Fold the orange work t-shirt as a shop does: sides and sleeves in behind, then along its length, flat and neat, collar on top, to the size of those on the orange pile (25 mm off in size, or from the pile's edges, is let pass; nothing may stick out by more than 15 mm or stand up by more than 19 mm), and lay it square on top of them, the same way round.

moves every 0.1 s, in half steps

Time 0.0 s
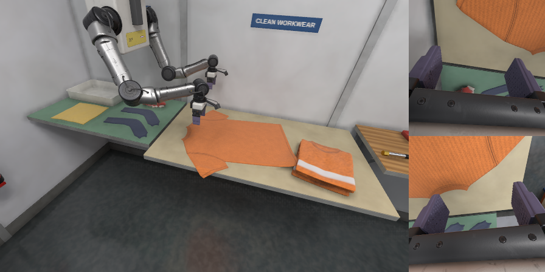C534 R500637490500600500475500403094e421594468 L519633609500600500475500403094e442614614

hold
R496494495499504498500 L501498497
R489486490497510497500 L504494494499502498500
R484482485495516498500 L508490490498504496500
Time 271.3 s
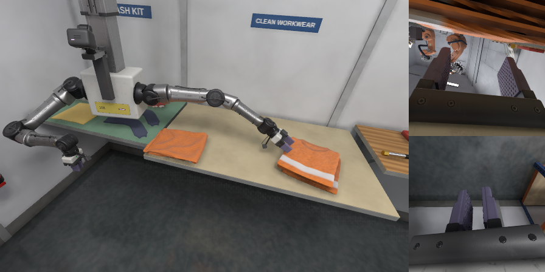C534 R334705454500600500490500401018e255663477 L631666474578545457548501588070e522615516

L511520499
L506514504
hold
hold
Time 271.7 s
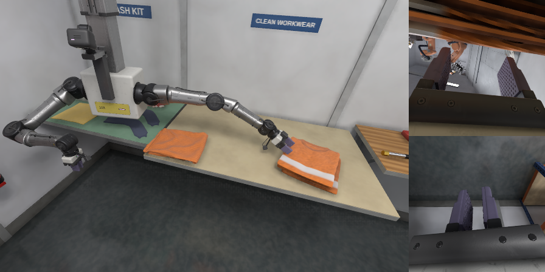C534 R334705454500600500490500401018e255663477 L632668475578545457548501588070e522620515

hold
L500502500
L500506500
L500510500502498499500
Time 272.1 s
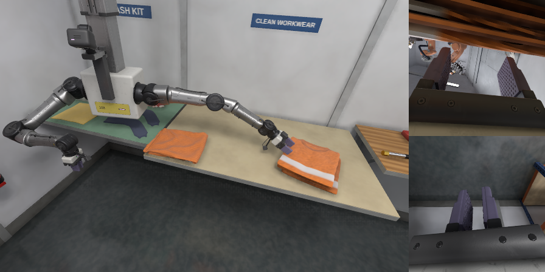C534 R334705454500600500490500401018e255663477 L633669474578545457548500588070e522621515

L500510500
L500510500
L500510500
L500510500
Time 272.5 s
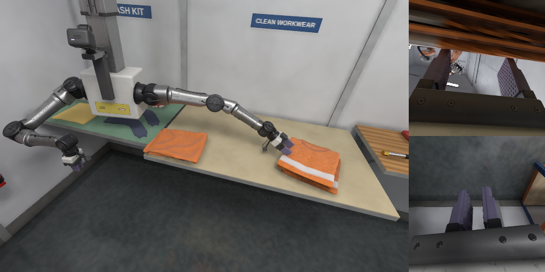C534 R334705454500600500490500401018e255663477 L633671474579545458547500588070e522622515

L500512500
L498516501
L496518502
L498500501500500500500
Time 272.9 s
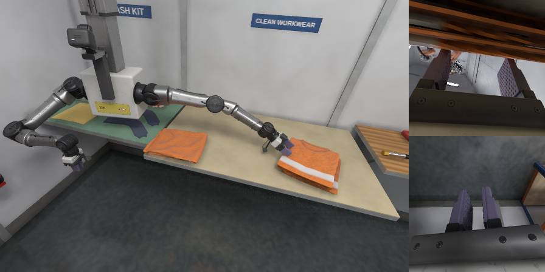C534 R334705454500600500490500401018e255663477 L633672474579545458547500588070e522625515

hold
hold
hold
hold
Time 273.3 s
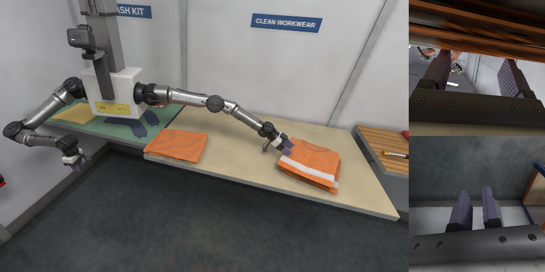C534 R334705454500600500490500401018e255663477 L633671474579545458547500588070e522624515

R500500500
L496504500
L489506501501500502500
L483510506
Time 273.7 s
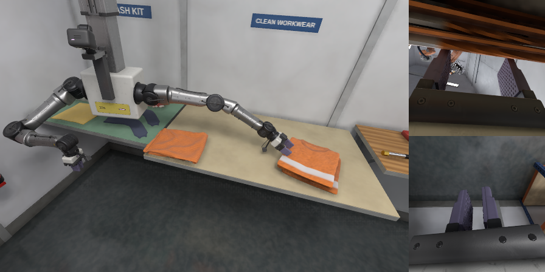C534 R334705454500600500490500401018e256663477 L632671474579545458548500588070e522622515

L476510511
L469510514
L465510516
L464510517
